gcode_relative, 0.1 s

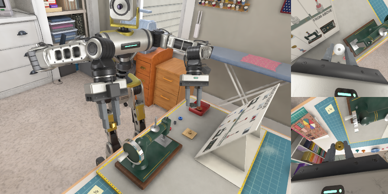R 585 -332 1159, 44 -9 -89, -12 98 -16, 27. L 557 51 1079, 44 -25 -86, -50 -87 0, 35. Base. Camera 967 -491 1519, -68 49 -55, 55 83 6

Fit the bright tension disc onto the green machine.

T1 G91 G1 X0.0 Y0.0 Z0.0 A0.0 B0.0 C0.0 S17.8
T2 G91 G1 X1.4 Y-18.9 Z12.0 A0.0 B-0.1 C-1.4 S31.1
